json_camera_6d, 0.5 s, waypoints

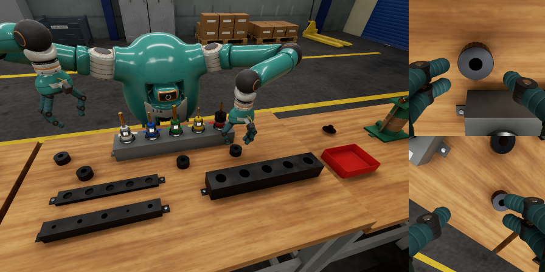R -428 -61 635, -3 79 61, -53 50 -68, 55, tips 0 -37 146, 12 35 146, -12 35 146. L 123 16 752, -3 77 63, -98 11 -18, 55, tips 0 36 145, 12 -36 146, -12 -35 146. Base. Camera 549, 3 -78 -63
{"right": {"position": [-0.428, -0.061, 0.635], "rotation": [0.849, 0.343, -0.401, -0.527, 0.504, -0.685], "gripper": 0.055, "thumb": [0.000, -0.037, 0.146], "index": [0.012, 0.035, 0.146], "middle": [-0.012, 0.035, 0.146]}, "left": {"position": [0.123, 0.016, 0.752], "rotation": [0.213, 0.626, -0.750, -0.977, 0.112, -0.184], "gripper": 0.055, "thumb": [0.000, 0.036, 0.145], "index": [0.012, -0.036, 0.146], "middle": [-0.012, -0.035, 0.146]}, "base": [0.000, 0.000, 0.000]}

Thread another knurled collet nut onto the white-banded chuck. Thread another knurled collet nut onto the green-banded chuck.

{"right": {"position": [-0.502, 0.011, 0.668], "rotation": [0.980, 0.146, -0.133, -0.196, 0.611, -0.767], "gripper": 0.055, "thumb": [0.000, -0.037, 0.146], "index": [0.012, 0.036, 0.146], "middle": [-0.012, 0.035, 0.147]}, "left": {"position": [0.123, 0.017, 0.752], "rotation": [0.213, 0.626, -0.750, -0.977, 0.113, -0.184], "gripper": 0.055, "thumb": [0.000, 0.036, 0.145], "index": [0.012, -0.036, 0.146], "middle": [-0.012, -0.036, 0.146]}, "base": [0.000, 0.000, 0.000]}
